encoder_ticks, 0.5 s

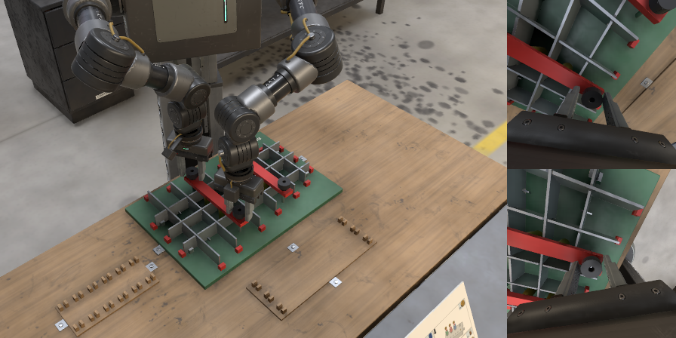R joints 99 1 -127 122 -54 -10 -123, 363 -77 84, 0 0 -100, -54 -84 0, 43. L joints 88 -3 -110 74 -70 3 124, 532 8 85, 0 0 -100, 69 72 0, 43. Torso joints 825. Base. Camera 1477 -223 1124, -71 20 -68, 27 96 1
3169,2063,606,3431,1433,1931,643,43,3051,2018,793,2895,1253,2086,3459,43,825,0,0,2048

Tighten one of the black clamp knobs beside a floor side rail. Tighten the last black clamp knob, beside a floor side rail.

3156,2069,619,3427,1415,1928,835,23,3078,2007,733,2908,1308,2122,3293,0,828,0,0,2048
